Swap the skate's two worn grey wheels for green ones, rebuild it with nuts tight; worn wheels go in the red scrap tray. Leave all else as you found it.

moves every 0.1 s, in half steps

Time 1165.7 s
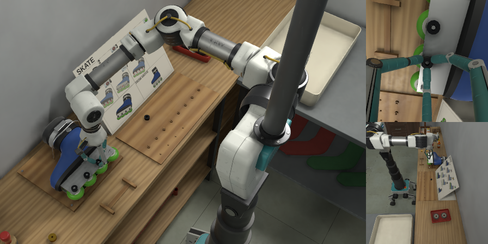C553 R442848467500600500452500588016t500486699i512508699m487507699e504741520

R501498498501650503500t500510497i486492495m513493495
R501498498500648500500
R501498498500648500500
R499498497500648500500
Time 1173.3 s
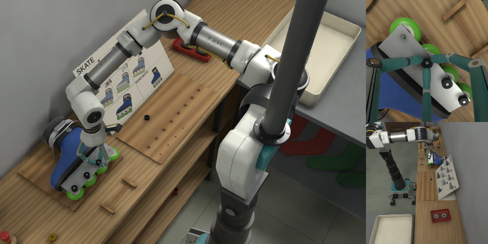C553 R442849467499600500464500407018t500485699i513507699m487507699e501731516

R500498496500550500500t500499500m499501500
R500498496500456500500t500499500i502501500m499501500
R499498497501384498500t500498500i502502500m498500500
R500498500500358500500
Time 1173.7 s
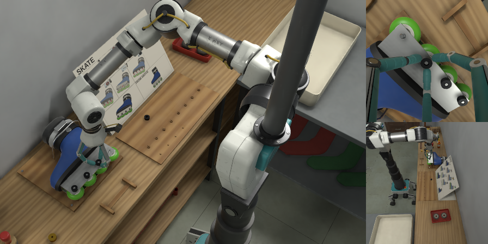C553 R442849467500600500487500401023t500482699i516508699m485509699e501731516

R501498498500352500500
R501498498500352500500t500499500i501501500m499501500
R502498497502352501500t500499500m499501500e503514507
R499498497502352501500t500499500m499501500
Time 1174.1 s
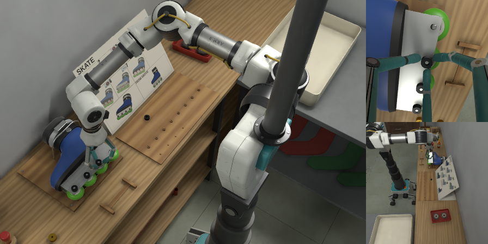C553 R442849467500600500569500427025t500481699i517509699m484509699e502734518

R501498498503352499500
R501500498503352499500
R499498497500352500500
R499498497500352500500
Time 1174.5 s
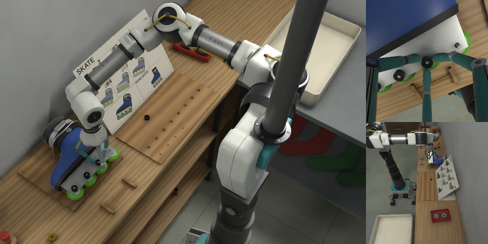C553 R442849467500600500600500507026t500481699i517510699m483510699e503737518

R501498498500352500500
R499498497502352501500e502510504
R502498497502350501500
R502498497500350500500
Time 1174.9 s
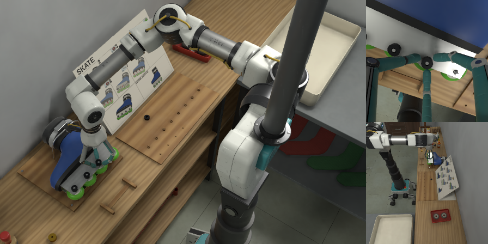C553 R442849467499600500557500582026t500481699i517510699m483510699e503739519

R502496497501352498500
R501498498501352498500
R499498497502352501500e500504500
R499498497500352500500
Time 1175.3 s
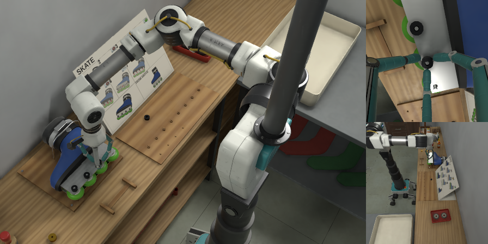C553 R442849467500600500471500596026t500481699i517510699m483510699e504741520

R501498498500352500500
R501500498501352498500
R501498498500352500500
R501498498500352500500t500502500i498499500m502499500
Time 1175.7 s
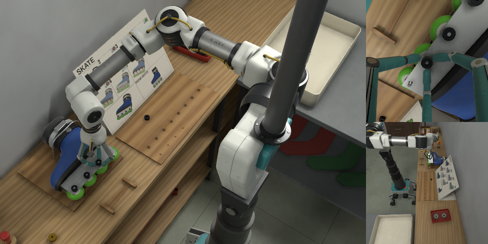C553 R442849467500600500408500538026t500481699i517509699m483510699e504742520

R502498497500350500500t500505500i496498500m504498500
R500498496502358501500i496498500m504498500
R500498496502400501500t500505500i496498500m504498500
Rt500501500i495497500m501500500
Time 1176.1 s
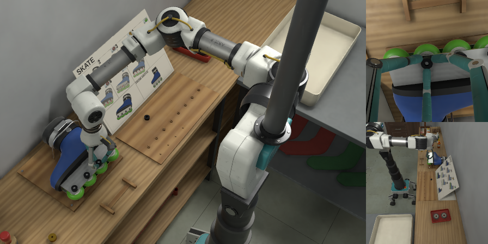C553 R442849467499600500406499465019t500484700i513508700m486508700e505743521

R499498497501484498500i499499500m502500500
Rt500505498i495496497m507497497
Rt500510497i490494496m512494496
Rt500509497i490494496
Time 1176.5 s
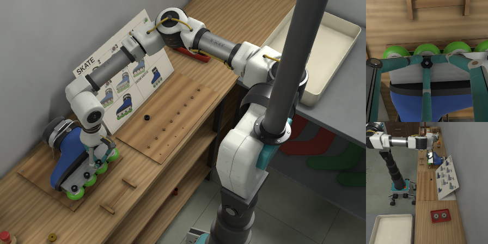C553 R442849467500600500407500462017t500485700i512507699m487507699e505743521

R501498498500508500500e498494499
R502498497500550500500
R500498496500598500500i490493496
R500498496499632502500
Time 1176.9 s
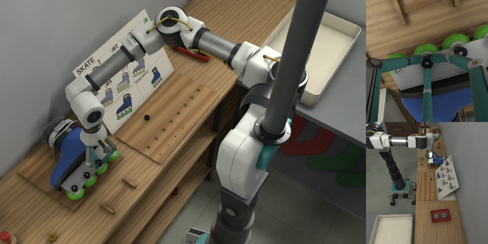C553 R442849467500600500400500496016t500485699i513506699m488509699e504742520

R499498497499644502500i489495496m509493496
R501498498502648501500t500509497i488497496m510490495
R501498498500650500500t500510497i486497496m511489495e496490495
R501498498500650500500t500511497i484497495m512488495
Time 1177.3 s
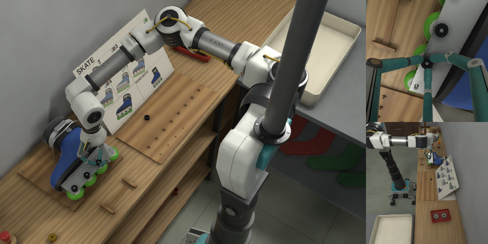C553 R442849467500600500434500575016t500486699i513505699m488509699e504741520

R501498498499648502500
R501498498500648500500m512487495
R501498498500648500500
R501498498500650500500
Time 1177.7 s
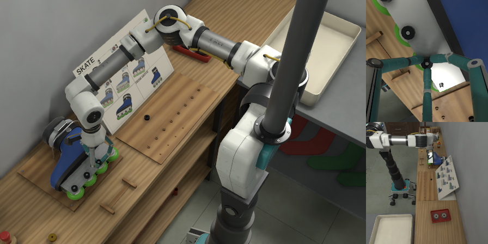C553 R441849467500600500517500599016t500486699i512506699m487508700e504740520

R504498498500648500500e498492499
R504500498500648500500
R502500497500648500500i484497495m512487494
R503498495500648500500
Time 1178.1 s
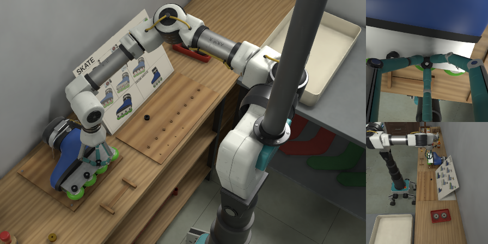C553 R442849467500600500587500549016t500486699i512506699m487508700e503739519

R503498495500648500500e493486491
R503500495500648500500
R501500494500650500500
R501500494500650500500
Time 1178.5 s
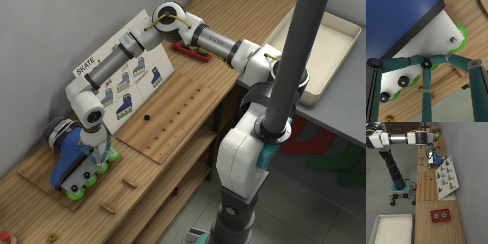C553 R442849467500600500593500462016t500486699i511506699m486507700e503736518

R501500494500648500500
R500500493499648502500
R499500495499648502500
R499500495500648500500i485498495e495482490
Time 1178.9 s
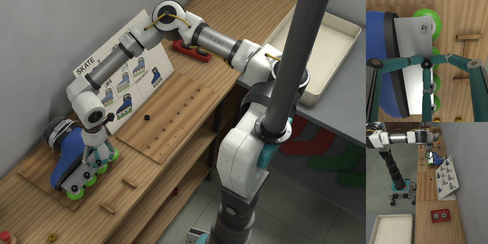C553 R442849467499600500529500404016t500486699i511507699m486507700e502734517

R499500495500648500500t500508498i489498497m510491496
R498500496500650500500t500502499i496499499m504497499
R498498496500634500500t500499500i501500500m500501500
R498500496500550500500t500499500i501501500m499500500
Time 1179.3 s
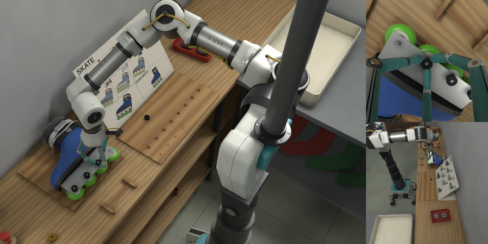C553 R442849467500600500448500414019t500485699i513506699m486509700e501730515

R499500497500454500500t500498500i501502500m498500500
R499500497500384500500t500498500i501502500m497501500
R501498498500358500500t500497500i502502500m497502500
R501498498500352500500t500497500
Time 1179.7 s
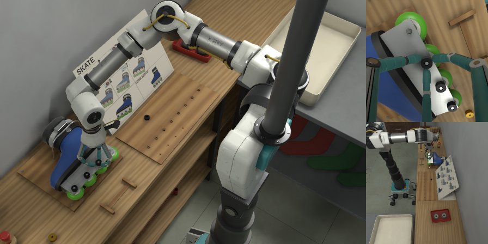C553 R442849467500600500509500400025t500481700i515509700m483509700e501733516

R501498498502352501500t500498500i502501500e504514509
R499498497502352501500
R500498496502352501500m501500500
R502498497501352498500i501500500
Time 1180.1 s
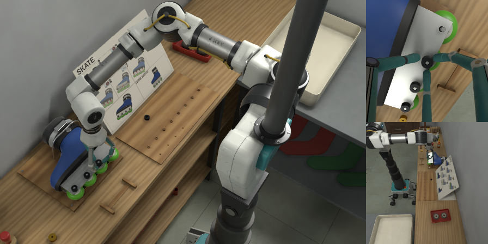C553 R442849466499600500583501444027t500480700i517510700m482510700e502735518

R501498498501352498500
R501498498500352500500
R501498498502350501500
R502498497502350501500e502510504
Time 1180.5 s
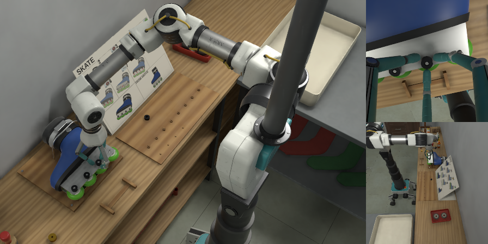C553 R442849467500600500596500530027t500480700i517510700m483510700e503738519

R499498497502352501500
R499498497501352498500
R501498498501352498500
R501498498500352500500e502508504
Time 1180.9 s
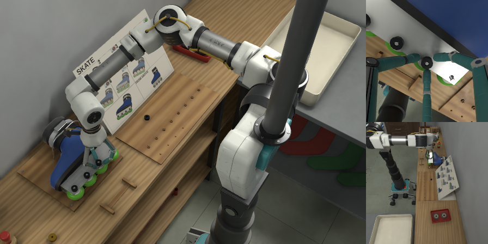C553 R442849467500600500537500593027t500480700i517510700m483510700e503740519

R502498497500352500500
R499498497500352500500
R499498497500352500500
R501500498500352500500
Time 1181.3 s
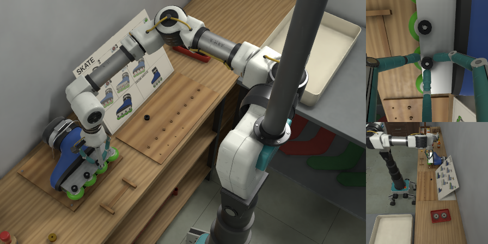C553 R442849467500600500451500587027t500480700i517510700m483510700e504741520

R501498498502352501500
R502498497503350499500e502504501
R502498497503350499500t500503500i497499500m503498500
R500498496501350498500t500505500i495498500m505497500
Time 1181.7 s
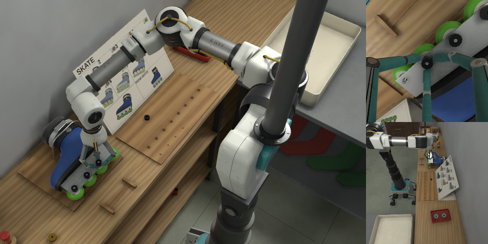C553 R442849467499600501401499516024t500482700i516509700m485509700e504742520

R499498497501360498500t500505500i495497500m505497500
R499498497500402500500t500505500i495497500m501500500
R501498498500450500500t500502499i498498499m503499499
R501498498500484500500t500506498i494495497m508496497
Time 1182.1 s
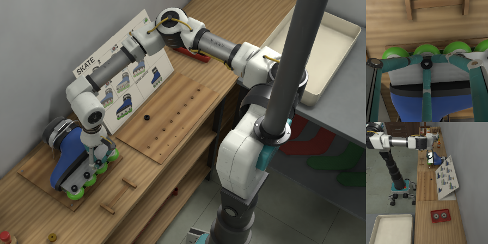C553 R442849467500600500407500463018t500485700i513508700m486508700e505743521

Rt500509496i489493495m514492494
Rt500510497i488493495m514492495
R499498497500508500500t500510497i487494495
R499498497500546500500
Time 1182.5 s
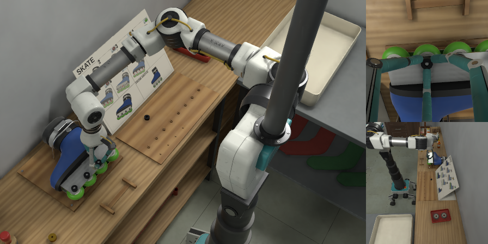C553 R442849467500600500406500465016t500486699i512507699m487507700e505744521

R499500497500590500500i487494495e496492495
R501500498500622500500t500510497i486495495m513491495
R501498498500632500500i485495495
R501500498500636500500t500511497m513490495
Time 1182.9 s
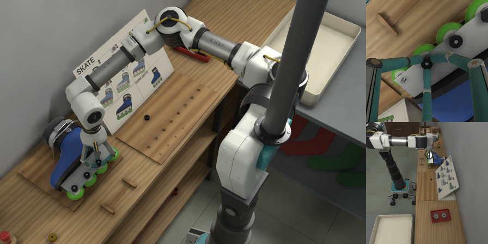C553 R442849467500600500406500533016t500486699i513506699m488508700e504742520

R501500498500636500500
R501498498500638500500
R501498498500636500500
R501498498500636500500
